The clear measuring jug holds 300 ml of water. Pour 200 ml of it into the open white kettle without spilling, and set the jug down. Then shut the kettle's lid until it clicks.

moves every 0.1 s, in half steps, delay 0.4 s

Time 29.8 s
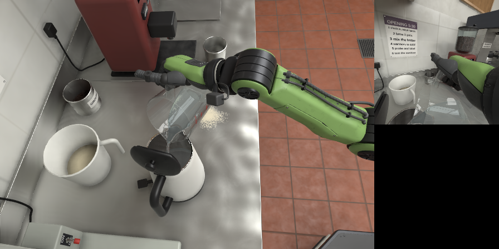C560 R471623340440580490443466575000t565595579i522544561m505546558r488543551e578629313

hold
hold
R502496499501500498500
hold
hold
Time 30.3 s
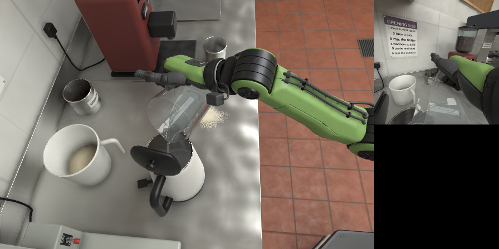C560 R471623340440580490443466575000t565595579i522544561m505546558r488543551e578629313

R500498500502500499500
hold
hold
hold
hold
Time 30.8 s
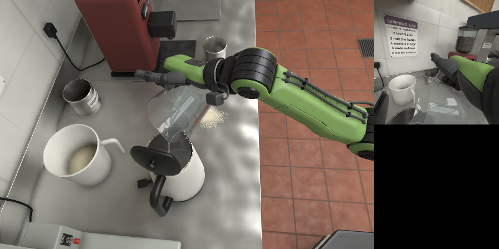C560 R471623340441580490442466574000t565595579i522544561m505546558r488543551e578629313

hold
hold
hold
hold
hold
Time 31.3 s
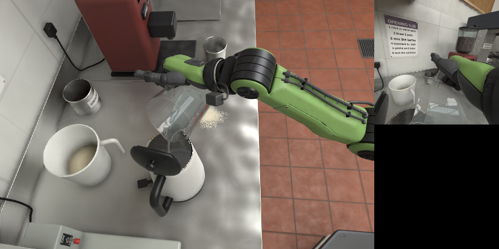C560 R471623340441580491442466574000t565595579i522544561m505546558r488543551e578629313

hold
hold
hold
hold
hold
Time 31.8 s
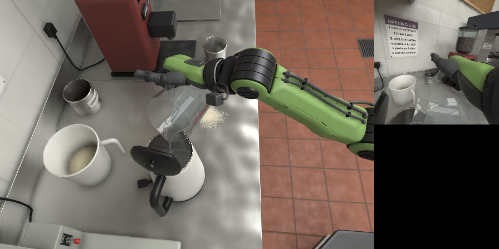C560 R471623340441580491442466574000t565595579i522544561m505546558r488543551e578629313

R507500502496504501500
R512502505491506505500
R516506510488510508500
R519506513485512511500
R521508514481514512500
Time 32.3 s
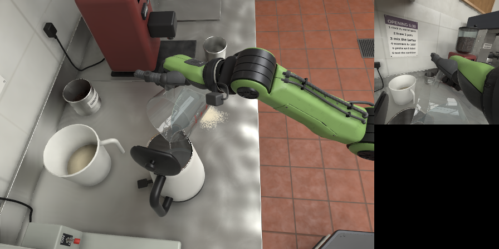C560 R472623340440579490444467576000t565595579i522544561m505546558r488543551e578630313

R525510513479516515500
R527508515478516517500
R529508514477516520500
R528508517477514522500
R528512517477514522500
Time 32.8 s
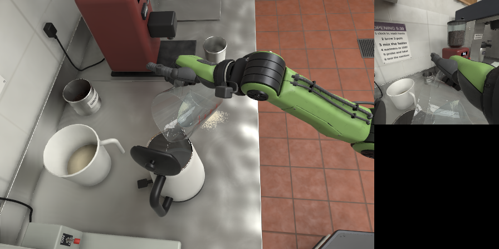C560 R476625343430570486456474586000t565595579i522544561m505546558r488543551e584636316

R529512518477512522500m500501497
R527512521478510523500
R528512523478510525500
R530512524478508523500
R532512528478506523500
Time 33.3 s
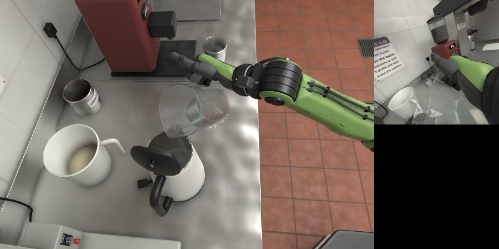C560 R483628348416551483472486595000t565595579i522544561m505546558r488543551e595643321

R532512528478504525500
R532512530478504523500
R532510530479502521500
R523506520486500515500
R513502509490500509500
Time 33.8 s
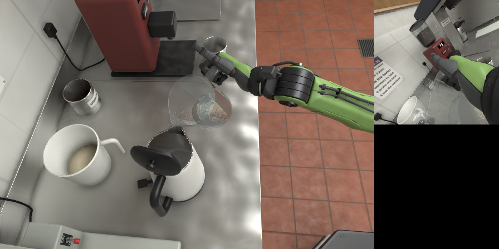C560 R491630356405524481481501598000t565595579i522544561m505546558r488543551e608648328

R504500501
hold
hold
hold
hold
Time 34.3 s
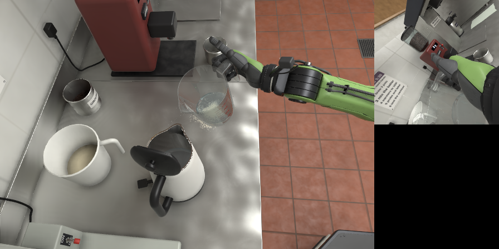C560 R495631360403512480481509598000t565595579i522544561m505546558r488543551e615648332

hold
hold
hold
hold
hold
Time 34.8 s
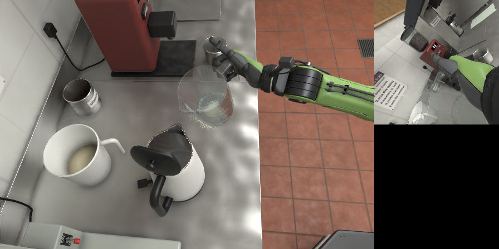C560 R495631360403512480481509598000t565595579i522544561m505546558r488543551e615648332

hold
hold
R491498490505500494500
R482494482509500487500
R472490471514500479500
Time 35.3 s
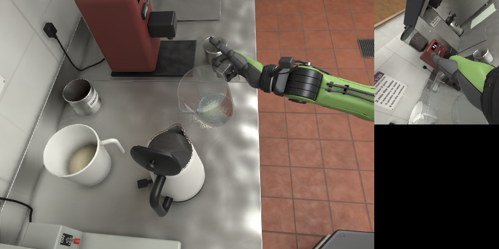C560 R495631360403512480481509598000t565595579i522544561m505546558r488543551e615648332

R468488464520498475500
R469486461522494475500
R472486465520492475500
R474486470518492476500
R473486475520492477500
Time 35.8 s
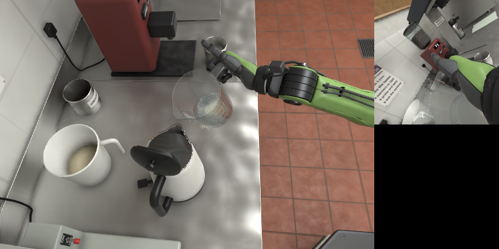C560 R490630355405527482482501598000t565595579i522544561m505546558r488543551e607648327

R474486477520490477500
R474484477520488477500
R475484478520488477500
R475486480521486479500
R476486484523486480500
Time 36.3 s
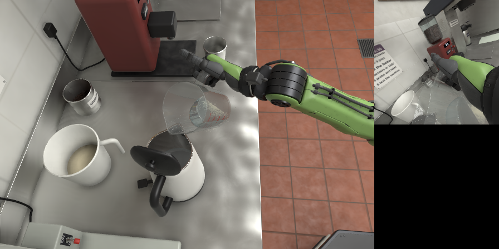C560 R482628347417553483472486595000t565595579i522544561m505546558r488543551e595643321

R476486484523484480500
R474486483523484480500
R474486483524482482500
R478486482523482485500
R481488485519484488500
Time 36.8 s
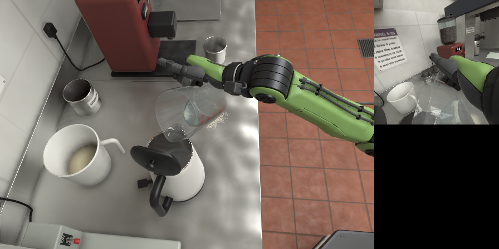C560 R476625343429569485458475587000t565595579i522544561m505546558r488543551e585636316

R485492492514488491500
R490496501510494493500
R495500504
R498498501502498499500
R502498499
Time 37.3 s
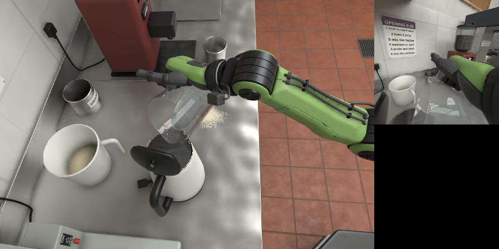C560 R471623340440580490442466574000t565595579i522544561m505546558r488543551e578629313

hold
hold
hold
hold
hold
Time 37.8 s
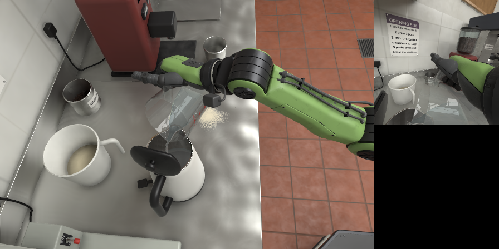C560 R470624340442581491441465573000t565595579i522544561m505546558r488543551e577628312

R508496498498502501500
R513496496492504502500
R518500503487510506500
R521504513482514510500
R524510518479516513500
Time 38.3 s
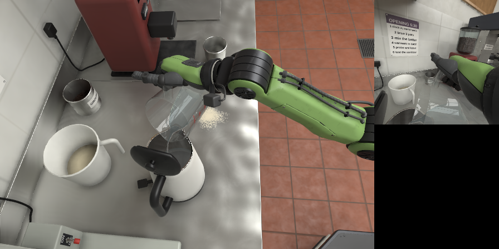C560 R470623340441580491441465573000t565595579i522544561m505546558r488543551e577629313

R526510517477516515500
R527510515476516518500
R527508513476516518500
R527508513479514519500
R526510515479514519500
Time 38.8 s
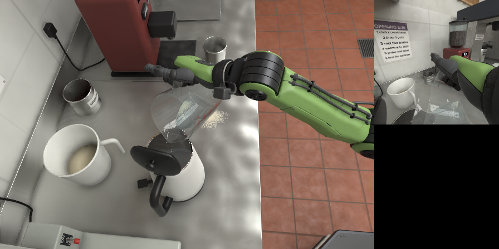C560 R476625343430570486457474586000t565595579i522544561m505546558r488543551e583635316

R526512517479512521500
R527510519479512521500
R527510519479510521500
R527510521479510521500
R528512523480508523500
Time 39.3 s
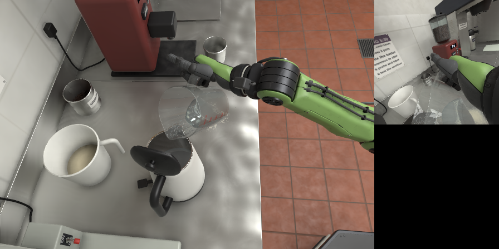C560 R482627347417554483471485595000t565595579i522544561m505546558r488543551e593642320

R530514529480506523500
R533514532478506525500
R533510532478504525500
R529508527482500522500
R522504518486500517500
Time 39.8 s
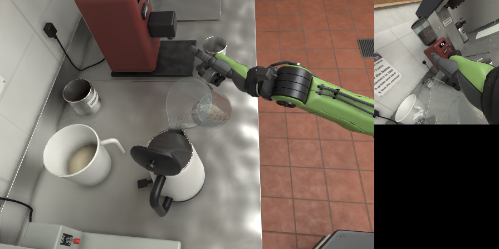C560 R490630354406529482481500598000t565595579i522544561m505546558r488543551e605647326

R512502507
hold
R499500498
hold
hold
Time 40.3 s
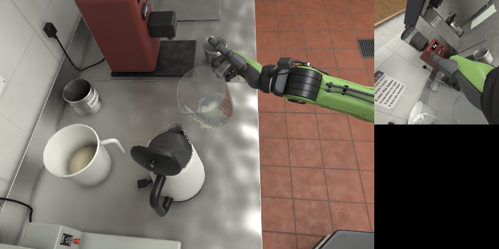C560 R495631360403513480481509598000t565595579i522544561m505546558r488543551e615648332

hold
hold
hold
hold
R501498498498500501500
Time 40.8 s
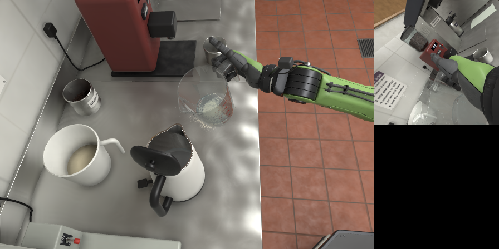C560 R495631360403513481482509598000t565595579i522544561m505546558r488543551e615648332

R501500498
R499510498497498503500
R498524499492496509500
R498546501488492514500
R501562502484490517500
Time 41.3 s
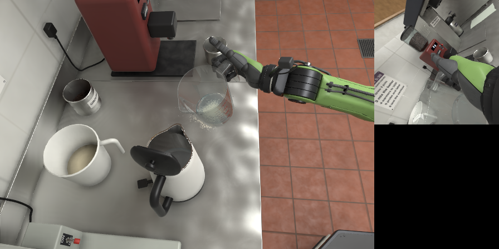C560 R495631360403512481482509598000t565595579i522544561m505546558r488543551e615648332

R508580500482488518500
R516588497482488516500
R522590495485488513500
R525586492488490510500
R527578492494492506500r500501497
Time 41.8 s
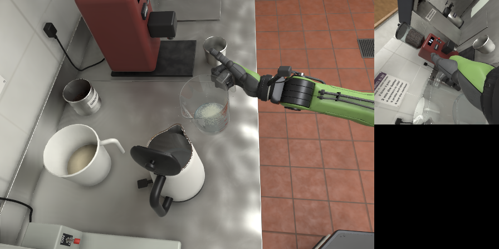C560 R495644360404497472472517595000t565595579i522544561m505546558r488543551e618651330

R527566492495494504500
R524548495
R518534497498498501500
R513522496
R509518495500498500500
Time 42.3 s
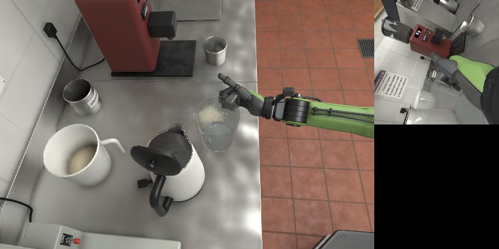C560 R501666358407487465463523590000t565595579i522544561m505546558r488543551e621656326

R505508496
hold
hold
hold
Rt499501501i500501500m500500501r500499501
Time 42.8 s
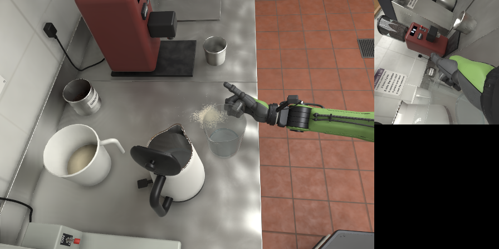C560 R505672357408486464461523589000t566595579i522544561m505546558r488543550e622656325

Ri500504520m500501522r501499522
Ri500522536m500522547r500516545
Ri501534539m500533547r499536550
hold
Rt500499500m500517509r499523512
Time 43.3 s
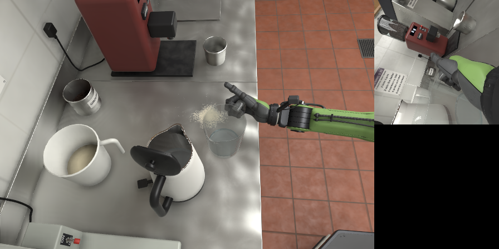C560 R505672357408487464461523589000t566595580i522544572m505544570r488540562e623657325

Rt501499500i500507502m500511503r500509502
Rt500500499r500503501
hold
R500500500t499501500
hold
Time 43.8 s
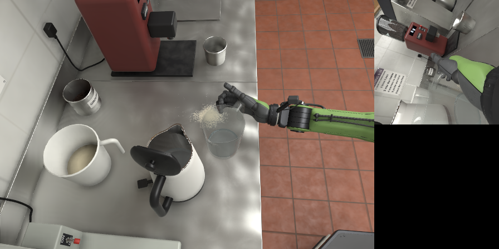C560 R505673358408486464461523589000t565595580i523578604m505579610r487577605e623657325

Rt499500500
hold
hold
hold
R498500501
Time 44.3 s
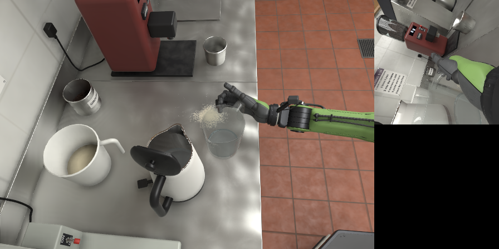C560 R505673358408486464461523589000t564596580i523580605m505584611r487578606e623657325

hold
hold
R500500500
hold
R501498502
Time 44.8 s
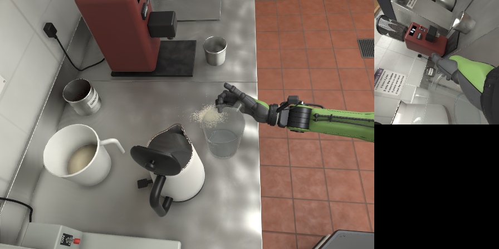C560 R505673358408486464462523589000t564596579i523580605m505584611r487578606e622657325

R508494512
R515486523
R519470528
R516454524
R512446519
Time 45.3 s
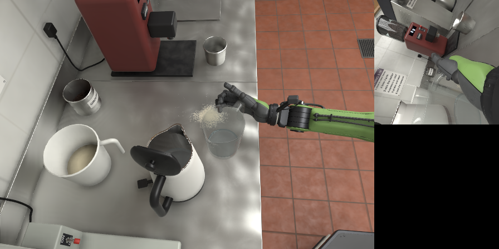C560 R505672359408486464462523589000t564596579i523580605m505584611r487578606e623656325

R508444512
R506442506
R504442499501498502500
R492446480504496505500
R475452460504496507500
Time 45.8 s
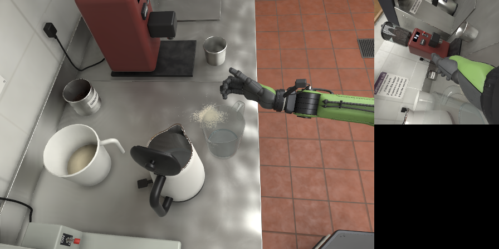C560 R509661365408486464462523589000t564596579i523580605m505584611r487578606e629652333

R458450438506496513500
R447444422509494516500
R446440414511494515500
R449440415510496514500
R451438417510496514500
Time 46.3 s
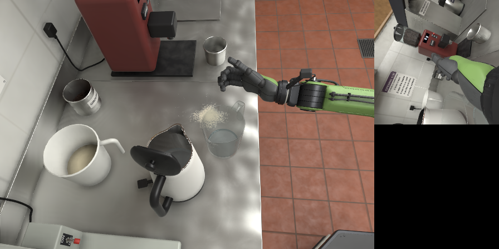C560 R505646357410482461458518589000t564596579i523580605m505584611r487578606e628652333

R453436416512498513500
R453434414514500510500
R453436414517500507500
R453438414520502502500
R452440412520502498500
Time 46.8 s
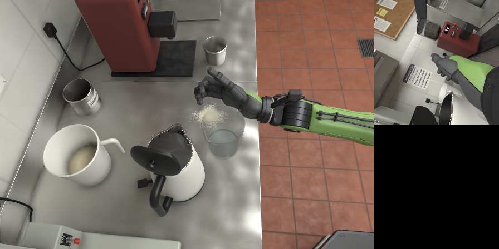C560 R491629334414475455453503588000t564596579i523580605m505584611r487578606e613656319

R451444408525502494500
R450452406530502489500
R450466406537502478500
R451480408542500473500
R458496419544498468500
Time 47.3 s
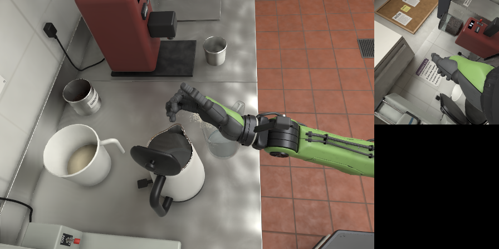C560 R477613311414482453455486588000t564596579i523580605m505584611r487578606e597654302

R468510430546494465500
R478522442546492465500
R485530452544490466500
R493536464543488464500
R498540473543486464500
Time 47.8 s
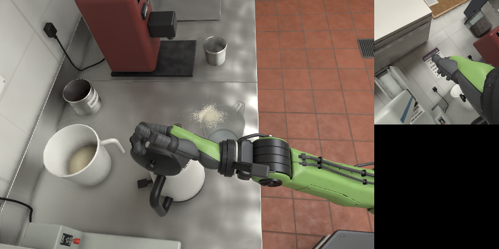C560 R466611289415523453447467578000t564596579i523580605m505584611r487578606e583646287

R506544486541486464500
R513550494541484464500
R518550505539484463500
R522548512535484464500
R523534527530488470500
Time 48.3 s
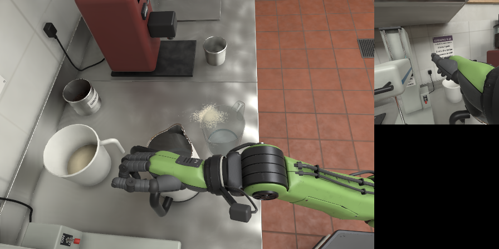C560 R465623280435566462427460556000t564596579i523580605m505584611r487578606e578640282

R523518541524492476500
R522504550519496482500
R520498552516498485500
R518496553514500485500
R516500554512500486500
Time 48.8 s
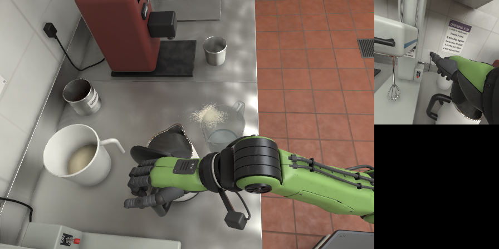C560 R472634288464591481410471534000t564596579i523580605m505584611r487578606e575636285

R514508554510502486500
R512514553509504487500
R514520552507506488500
R513526548505506488500
R513534544503506489500
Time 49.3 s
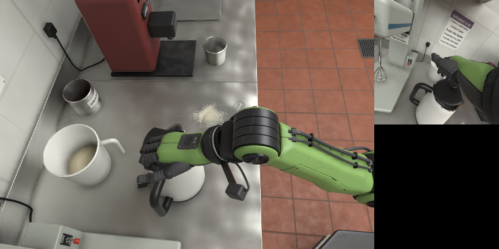C560 R477635301475596492408478531000t564596579i523580605m505584611r487578606e574633293

R511538536503504489500
R510536526503502489500
R507530517501502491500
R503522510
R501516504
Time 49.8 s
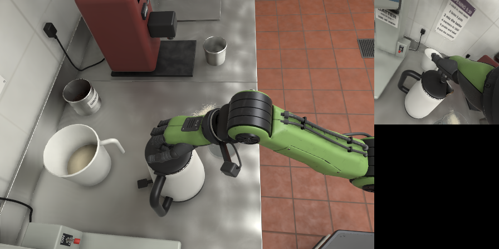C560 R481642313486599497407487535000t564596579i523580605m505584611r487578606e575632299

R501512502501500498500
hold
Rm500500502
hold
R500508500
